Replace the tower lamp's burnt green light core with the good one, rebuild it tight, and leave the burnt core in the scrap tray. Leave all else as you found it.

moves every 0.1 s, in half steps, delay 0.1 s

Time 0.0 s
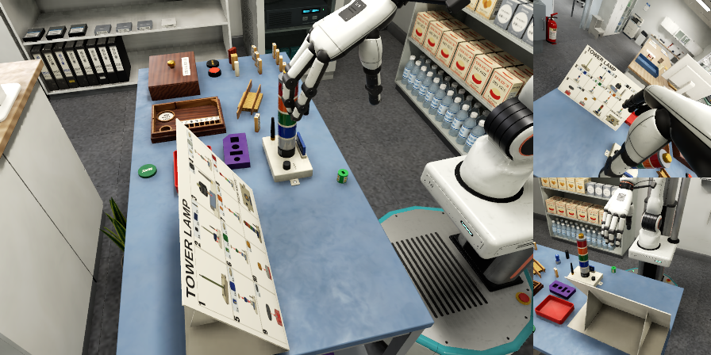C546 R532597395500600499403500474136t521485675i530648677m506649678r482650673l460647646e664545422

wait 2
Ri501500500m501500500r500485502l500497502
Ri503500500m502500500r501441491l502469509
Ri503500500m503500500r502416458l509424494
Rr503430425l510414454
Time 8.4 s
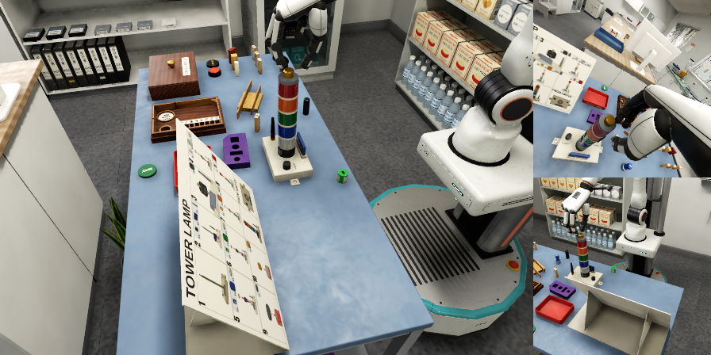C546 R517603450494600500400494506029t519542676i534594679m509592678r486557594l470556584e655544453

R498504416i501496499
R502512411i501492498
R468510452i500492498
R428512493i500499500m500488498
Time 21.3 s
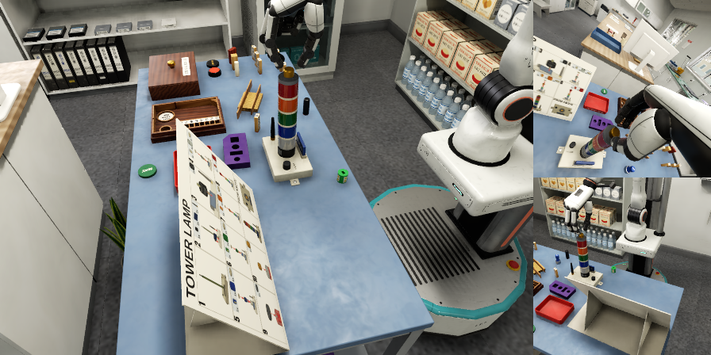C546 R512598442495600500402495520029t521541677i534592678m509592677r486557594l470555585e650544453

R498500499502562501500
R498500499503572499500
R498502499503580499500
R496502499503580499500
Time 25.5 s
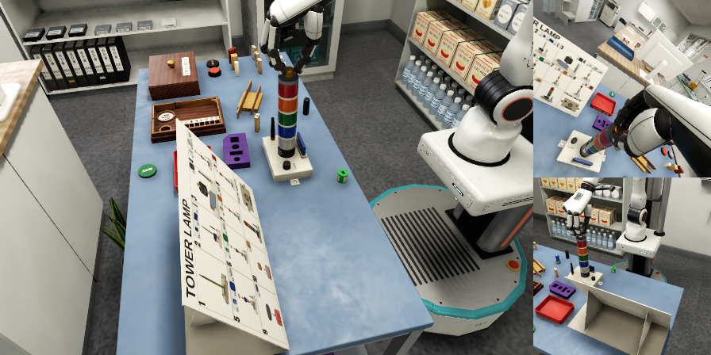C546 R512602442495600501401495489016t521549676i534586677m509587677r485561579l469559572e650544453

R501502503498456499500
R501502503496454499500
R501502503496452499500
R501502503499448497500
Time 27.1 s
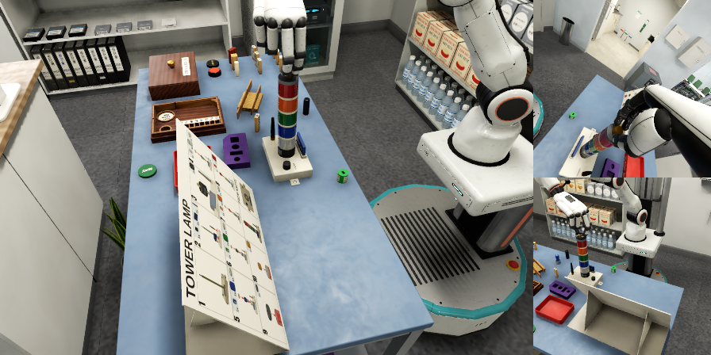C546 R511601443500600494512494401015t521549676i534585677m509586677r485561579l469559572e601563462

R503482497t499504499i500499500m500498500
Rt501500500m500499500r500499501l501500501
Rt501500500m500499500r500499502l501499502
Rt501496502i500501501m500500501r501496514l501496512
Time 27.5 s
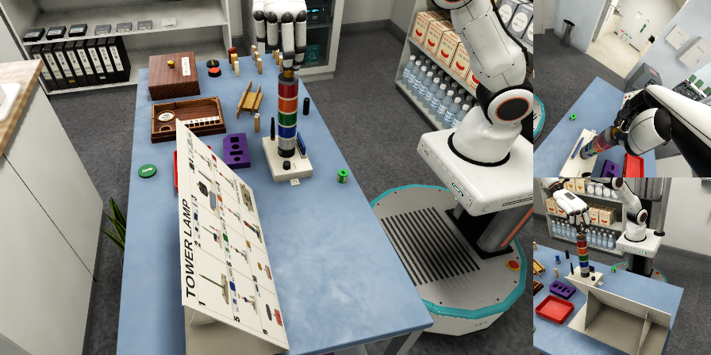C546 R511598442501600494512494401007t521554675i534583677m509584677r485561580l469559572e600564462

Rt500499502i500498501m500498501
Rt500500501m500497501r500498510
Rt500501500i500498500m500500501
R502496501500508500500t500491500i500507500m500507500
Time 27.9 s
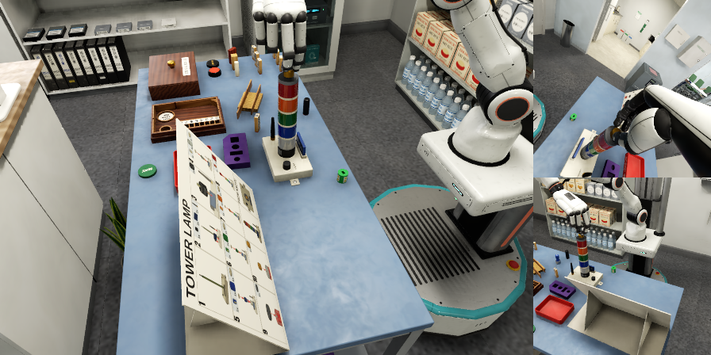C546 R511599443501600495512494401007t521553676i534582678m509581678r486557593l470555584e599564462

R502496501500518500500t500488500i500510500m500510500
R504496501501532503500m500508500
R506496502501548503500
R506496502501560503500
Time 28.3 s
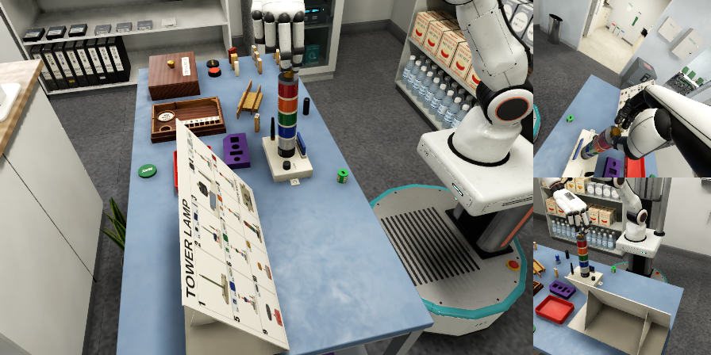C546 R511599443501600495498495400026t521543676i534591678m509590678r486557594l470555584e605560462

R504496501501566504500
R504496499501566504500
R504494499501566504500
R504496499500564506500
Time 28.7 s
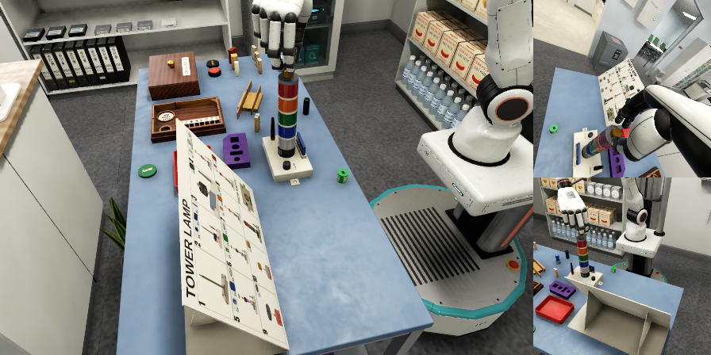C546 R512599442500600496447496415029t521541676i534592678m509592678r486557594l470555584e628548458

R504496499502560507500
R504496499502558505500
R503494499501554504500
R503496499501552504500
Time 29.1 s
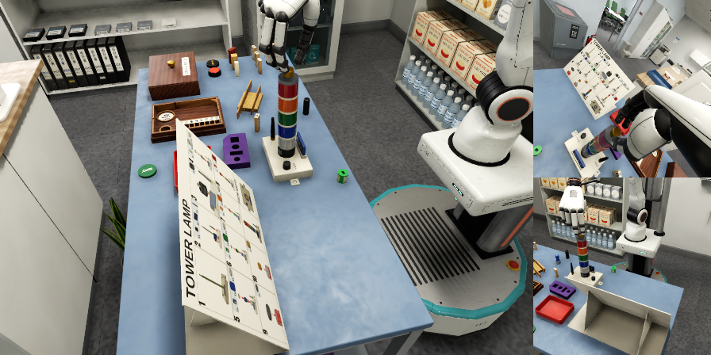C546 R512598442497600496415496447029t521541676i534592678m509592678r486557594l470555584e642545455

R503496499503548503500
R503496499503546503500
R503496499503544503500
R501496498501544503500
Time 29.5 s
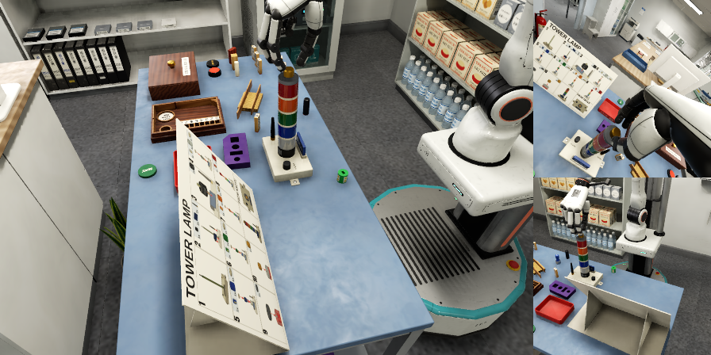C546 R512598442495600498402495481029t521541676i534592678m509592678r486557594l470555584e650544453

R501496498502544501500
R501498498502544501500
R501498498504546501500
R501498498504554501500
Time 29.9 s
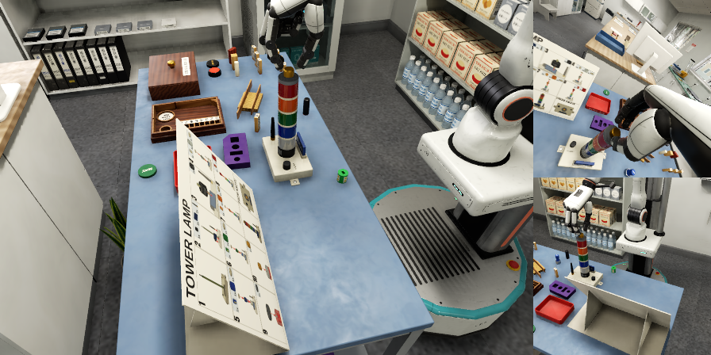C546 R512598442495600499401495510029t521541676i534592678m509592678r486557594l470555584e651544453

R500496500502560501500
R498496499502568501500
R499498497503578499500
R497500497503580499500
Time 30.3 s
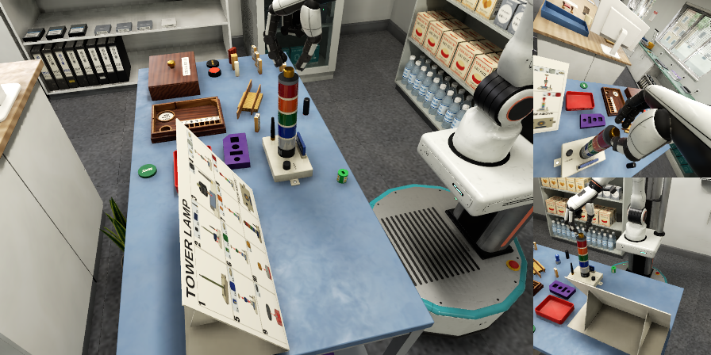C546 R512598442495600501416495553029t521541676i534592678m509592678r486557594l470555584e646544451

R496500499503578499500
R498500499503576497500
R500500500503572497500
R499502502501566496500
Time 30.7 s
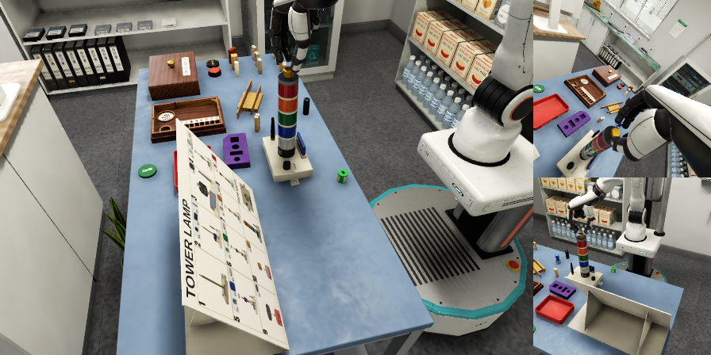C546 R512598442497600504466495594029t521541676i534592678m509592678r486557594l470555584e624550442

R499502502501560496500
R500508500501542496500
R501518498499518497500
R501520503
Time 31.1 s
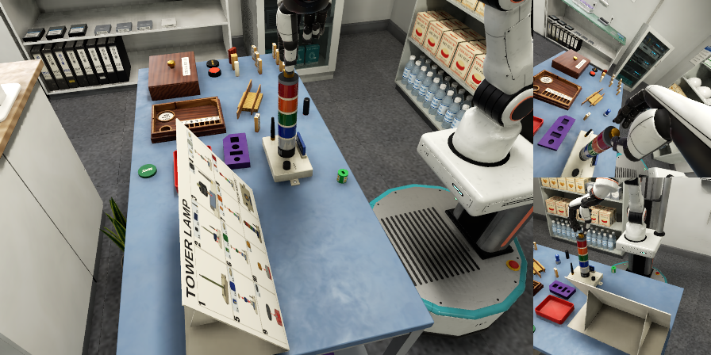C546 R511599441499600505503495600029t521541676i534592678m509592678r486557594l470555584e611557438

R503516503501500498500
R502510501
hold
hold
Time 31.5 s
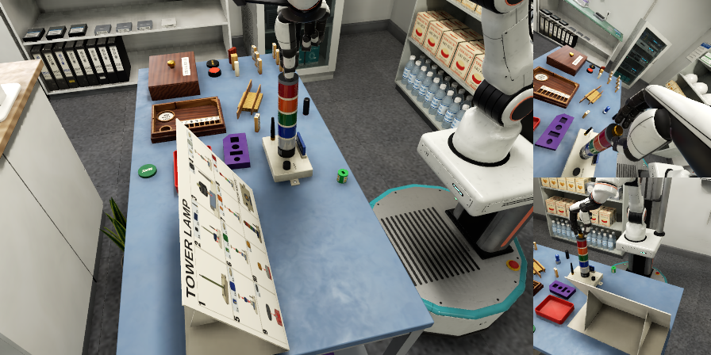C546 R511602441500600505504495600029t521541676i534592678m509592678r486557594l470555584e611557438

Rt500501500i500499500m500499500
Rt500505500i500495500m500495500
R503498503
Rt500504500i500495500m500495500
Rt500503500i500495500m500495500
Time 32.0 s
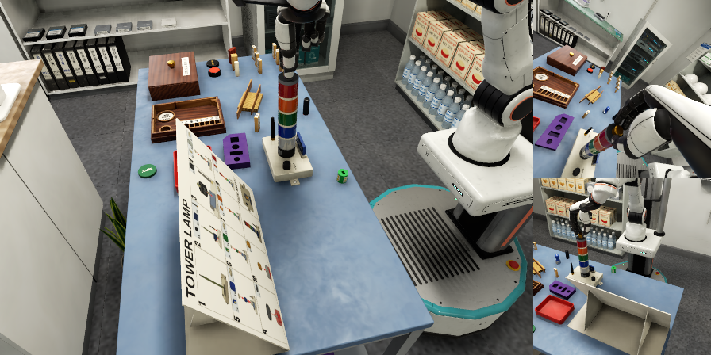C546 R512602442500600505504495600020t522546677i534587678m509587678r486557594l470555584e611557438

R502500501t500499500i500499500m500499500
Rt500503499i499498499m500498499r500500499
Rt500507498i499497498m500497498r500501496l501501497
Rt501510497i499495498m500496497r500500496l501501496
R502498501500492500500m500496498r500500496
R502498501500480500500r500500496l501501496
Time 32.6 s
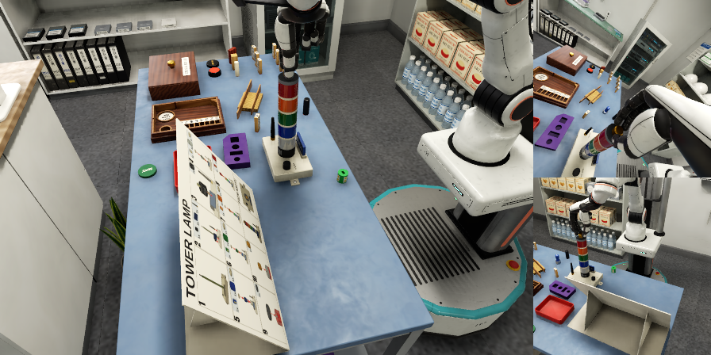C546 R512603442500600505503495600017t522547676i534586678m509586677r486557590l470556581e612556438

R504496501500464500500m500495499r500500496
R504498501498446499500t500508498i499495499r500501496l501501497
R504498501497434501500r500501496l500501497
R504498501499428502500
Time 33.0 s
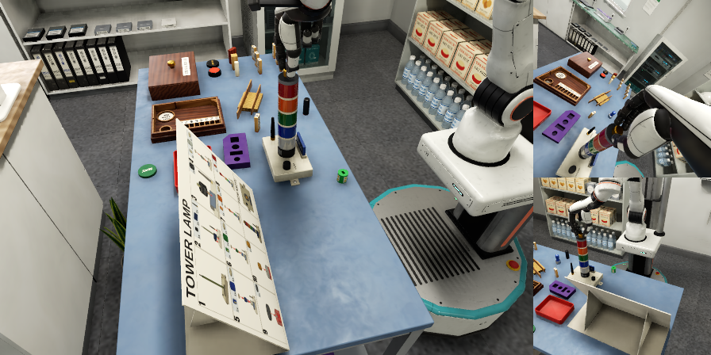C546 R512603442500600505477495597017t522547676i534586678m509585678r486557586l470557577e621552441

R504498501499424502500r500501496l500501497
R504498501497422503500
R506498502497420503500r499501497l500501497
R506498502497422503500
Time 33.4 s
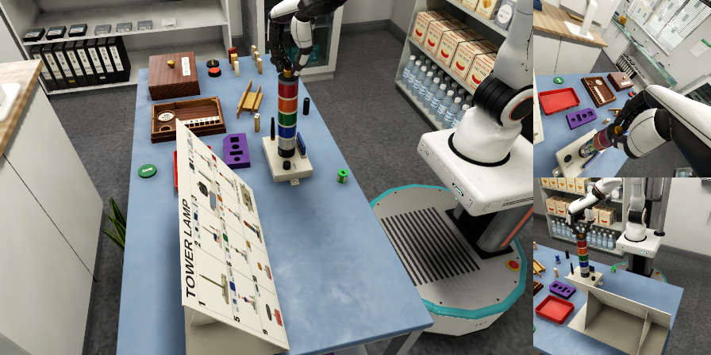C546 R512602442498600504423496564017t522547676i533586678m509585678r486558581l470559574e643545450

R504500501497432501500r499502499
R504500501497442501500
R504500501497448503500
R504500501497454503500
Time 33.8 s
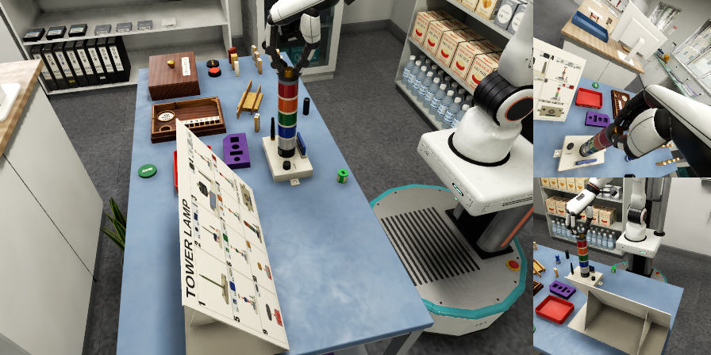C546 R512602442496600502402496518017t522548676i533586678m509586678r485560580l469559572e650544453

R503500503497456501500
R503500503498458499500
R503502503498458499500
R501502503496458499500
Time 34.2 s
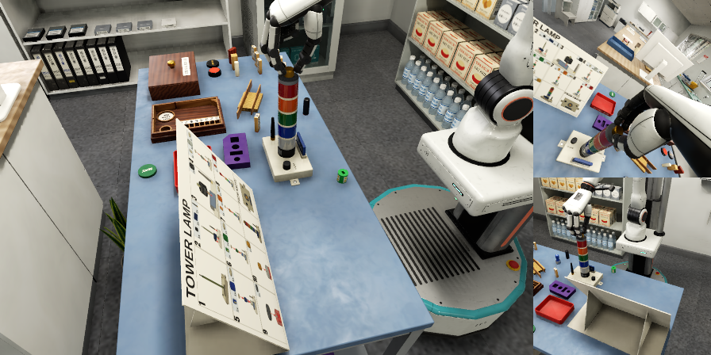C546 R512602442495600501401495489017t522548676i533586678m509586678r485560580l469559572e650544453

R501502503496456499500
R503502503498454499500
R503502503498452499500
R502502501497448497500
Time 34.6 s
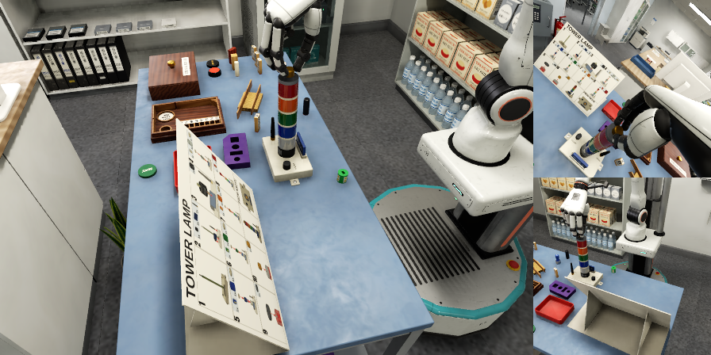C546 R512602442495600499410495457017t522548676i533586678m509586678r485560580l469559572e645544454

R501504503497444497500
R503504503499440497500
R503502503499438497500
R501504503498434495500
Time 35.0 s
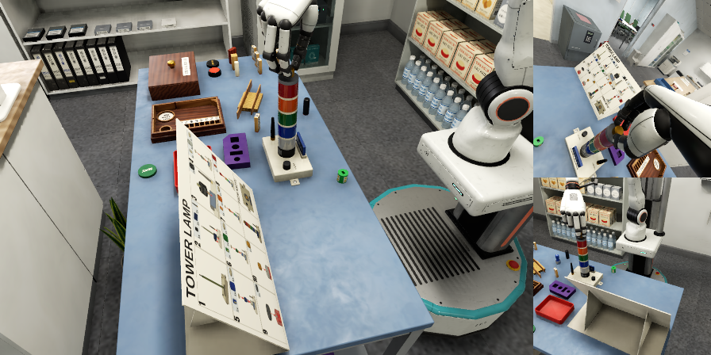C546 R512602443495600497435495424017t521548676i533586678m509586678r485560580l469559572e633547457

R501504503498434495500
R501504503499434496500
R502504501499436496500
R502504501500440494500
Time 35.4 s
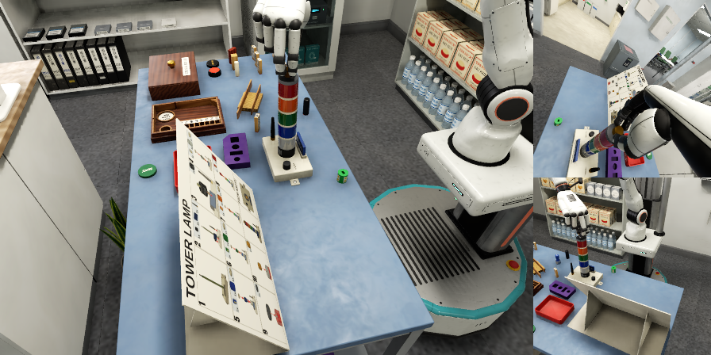C546 R511602443497600495481495402017t521547676i533586678m509586678r485560580l469559572e615554461

R502500501500456494500
R502496501
R504488501
R504480501
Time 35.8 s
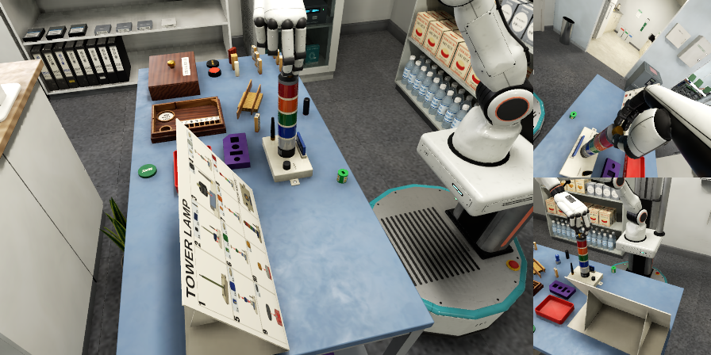C546 R511601443500600495511495401016t521548676i533585678m509586678r485560580l469559572e601563462

R503482499
Rt500501500m500498499r500501499
R502496501t500500501m500498499
Ri500499500
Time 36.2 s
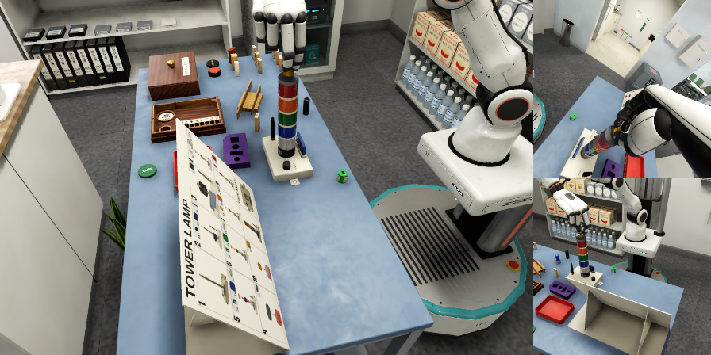C546 R511599443501600495511495401006t522554674i533582677m509582677r486560580l469559572e600564462

Rt500503500i500498500m500498500l500500501
Rt499497501i501501501m500499501r500496514l501496513
Rt499497502m500501502r500497510l501497509
R503498499500506500500t500488502i501509501m500510501
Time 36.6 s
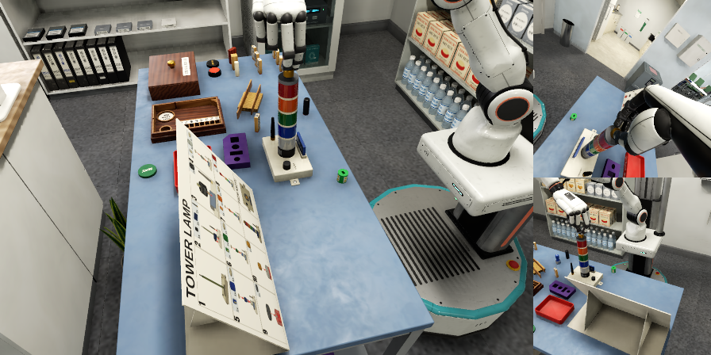C546 R511598443501600495511495401004t522555675i533581677m509580677r486559582l469558575e600564462

R503498499499516502500t500489501i500510501m500511501r500500503l500500503
R504496501499530502500i500508500m500510500
R506496502499546502500m500503500r500500503
R506496502501558503500r500500502l501500501
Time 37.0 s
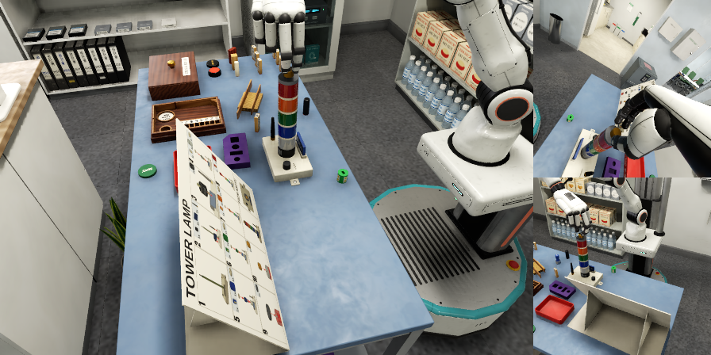C546 R512599443501600495495495400028t521542677i533591678m509592678r486557592l469556584e609557462

R504496501501562503500
R504494499501564504500
R504496499501562504500
R504496499501560504500
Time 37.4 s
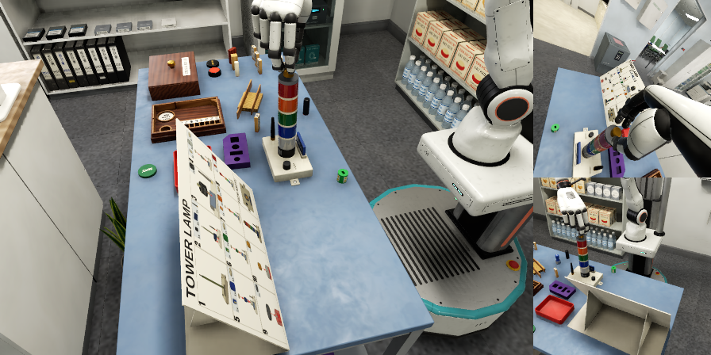C546 R512599443500600496455496411028t521542677i534592678m509592678r486557594l470556585e622550459

R504496501502558505500
R504494499502556505500
R503494499502554505500
R503496499501552504500
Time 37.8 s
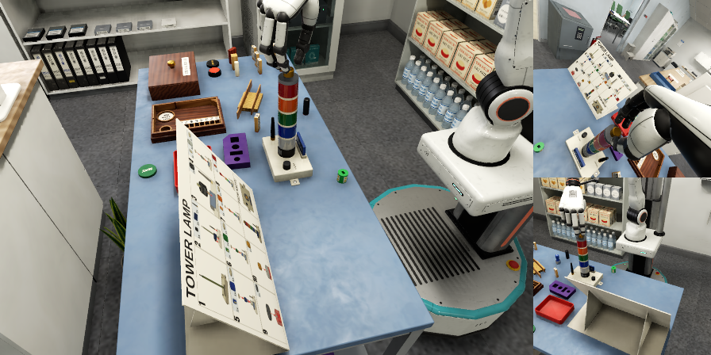C546 R512598443498600497421496439028t521542677i534592678m509592678r486557594l470556585e638546456

R503496499501546504500
R503498499503544503500
R503498499503542503500
R501496498501542503500
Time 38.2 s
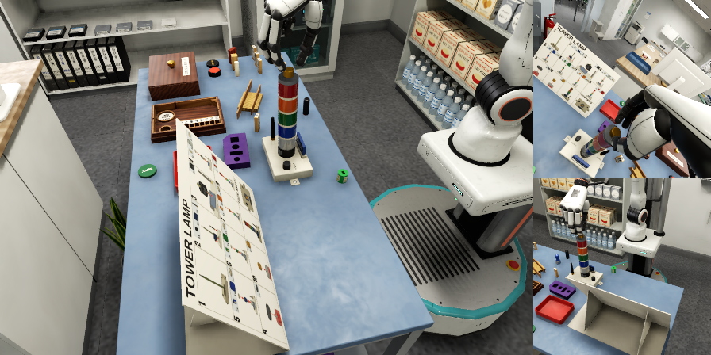C546 R512598442496600498404496471028t521542677i534592678m509592678r486557594l470556585e647544454

R501496498501542503500
R501498498502542501500
R503498499502544501500
R503496499504546501500
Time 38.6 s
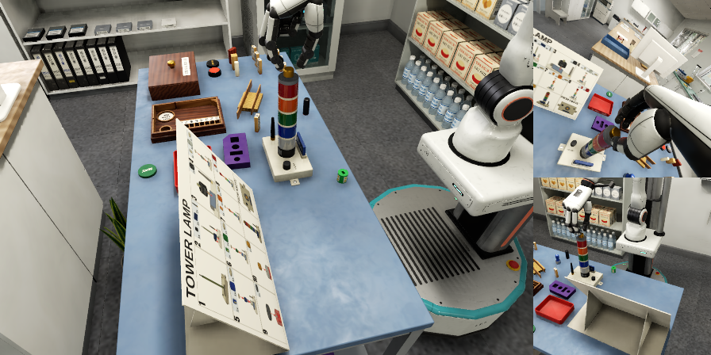C546 R512599442496600499400496508028t521542677i534592678m509592678r486557594l470556585e651544453

R501496498504548501500
R499498497502556501500
R498498499502568501500
R498498499503572499500
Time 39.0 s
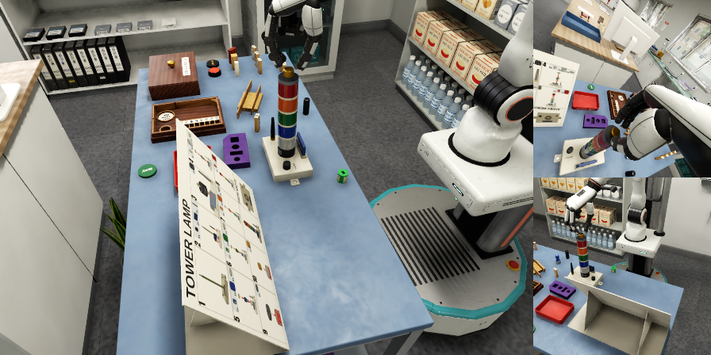C546 R512598442495600501412495547028t521542677i534592678m509592678r486557594l470556585e646544451

R499498497503576499500
R498500499503576499500
R498500499503572499500
R498502499501568496500
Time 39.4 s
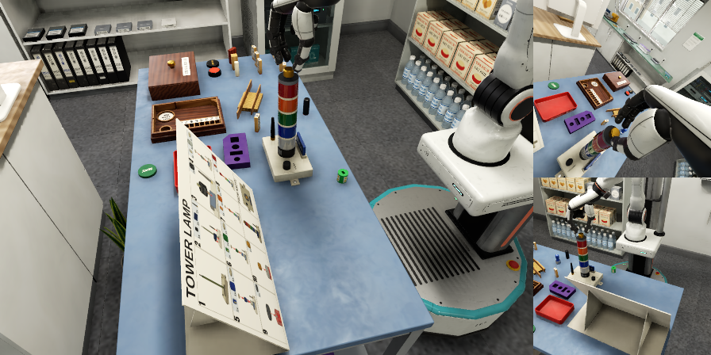C546 R512598442496600504451495587028t521542677i534592678m509592678r486557594l470556585e630548445

R500502500501564496500
R500508500501548496500
R500516500
R501522503
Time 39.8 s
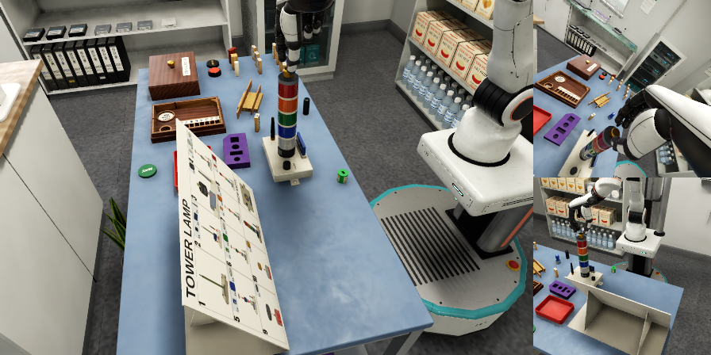C546 R512599441498600505488495599028t521542677i534592678m509592678r486557594l470556585e618553440

R504524501
R502518501500500500500
hold
hold
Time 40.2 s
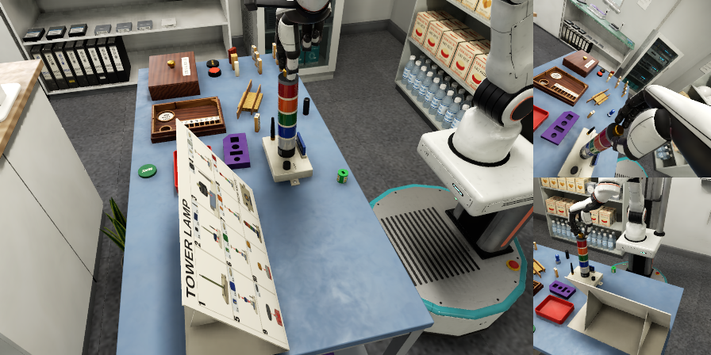C546 R512604442499600505489495599028t521542677i534592678m509592678r486557594l470556585e617553440

Rt500502500m500499500
Rt500506500i500496500m500495500
hold
Rt500506500i500496500m500495500
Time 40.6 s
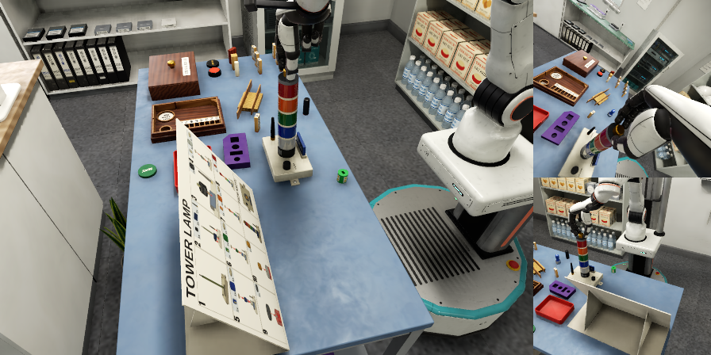C546 R512604441499600505489495599021t521546677i534589678m509588678r486557594l470556585e617553440

Rt500502500i500495500m500495500
Ri500499500m500499500
Rt501513496i499495498m499495497r500500498l500500498
Rt502525491i498490496m499490494r500500496l501500496
Rt503532488i498486495m499486493r500500496
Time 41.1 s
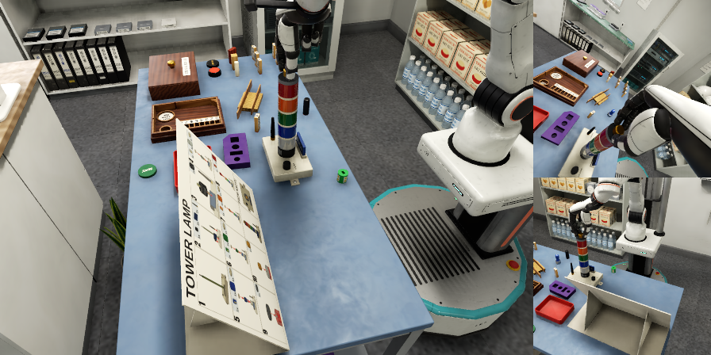C546 R512604442499600505489495599018t521547677i534587678m509586678r486557593l470556584e617553440

R502498501500490500500r500500496l501501496
R503498503498476499500t501521493i498489497m500490497r500500496l501501496
R503496503498468499500t501519494i498491497m500491497r500501496
R503496503500466500500t501522492i497489496m500489496r500501496l500501497
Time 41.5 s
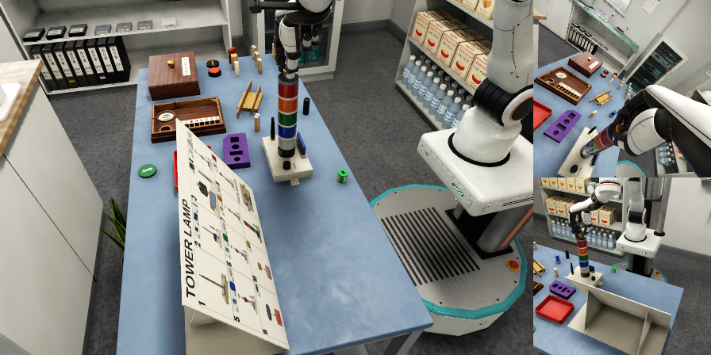C546 R512604441500600505481495598013t522551676i534586677m508585677r486557588l470556579e620552441

R504498501499466502500t501525491i497488496m500488495r500501496l500501497
R504496501499466502500t502528489i497486495m500487494r500501496l500501497
R504496501499474502500r499501496l500501497
R502496501499488502500r499501497
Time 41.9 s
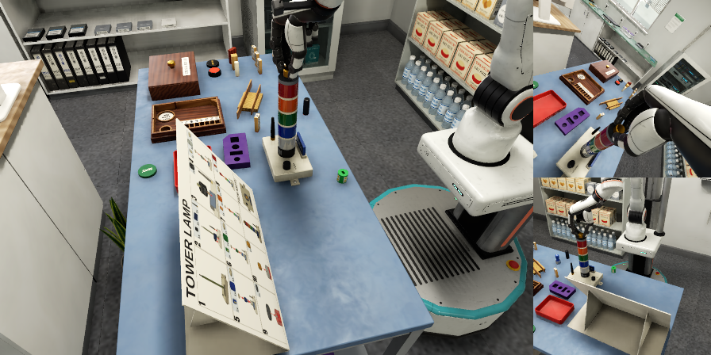C546 R512604441499600504454495589013t522550676i533586677m509585677r486558582l470558575e631548445

R501498503t501528489r499502498l500501498
Rt500524491i498488496m499488495l500501499
Rt500521493i498490497m499490496
Rt500510497i499495499m500495498
